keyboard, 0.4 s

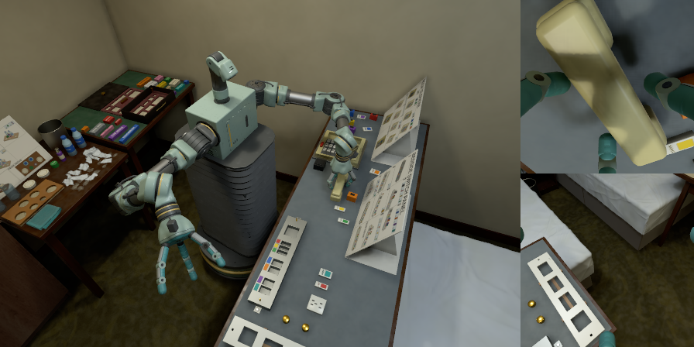R -207 745 392, 38 49 -78, -88 44 -16, 142, tips 0 -82 147, 71 41 147, -71 41 147. L 293 1137 1039, 0 100 0, 92 0 -39, 71, tips 0 43 147, 38 -22 146, -38 -22 147. Base. Camera 1182, -4 71 70, 100 6 0

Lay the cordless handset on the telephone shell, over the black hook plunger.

L> x24 thumb 0 -13 0 index -11 6 0 middle 12 6 -1
